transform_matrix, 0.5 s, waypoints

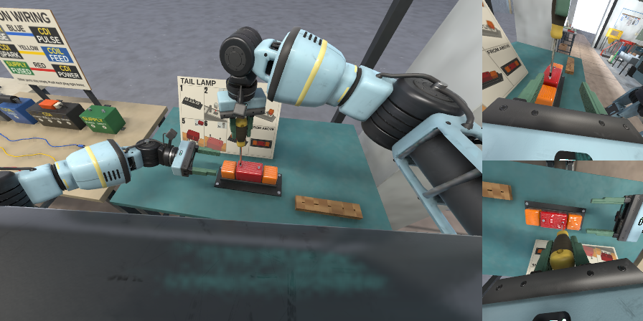R 452 28 254, -2 1 -100, -25 97 1, 32. L 420 113 148, 0 -99 -16, -100 0 -1, 70. Base. Head 4 52. Camera 83 5 596, 62 4 -79, 6 -100 0
right matrix: -0.968 -0.250 -0.017 0.452 -0.250 0.968 0.008 0.028 0.014 0.012 -1.000 0.254; gripper: 0.032
left matrix: -0.007 -1.000 -0.003 0.420 -0.157 0.004 -0.988 0.113 0.988 -0.006 -0.157 0.148; gripper: 0.070
base: 0.000 0.000 0.000
head: 0.063 0.907

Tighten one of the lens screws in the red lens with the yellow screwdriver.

right matrix: -0.684 0.729 -0.007 0.452 0.729 0.684 0.023 0.026 0.021 0.011 -1.000 0.251; gripper: 0.023
left matrix: -0.006 -1.000 -0.003 0.420 -0.157 0.004 -0.988 0.113 0.988 -0.006 -0.157 0.147
